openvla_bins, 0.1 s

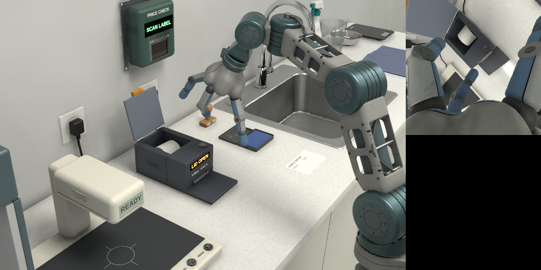R 8 -53 1326, -40 72 57, 68 65 -34, 160, tips 0 -85 157, 129 0 133, 0 126 136, 2 0 149. Camera 819, 1 -87 -49

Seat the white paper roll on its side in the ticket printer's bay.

done
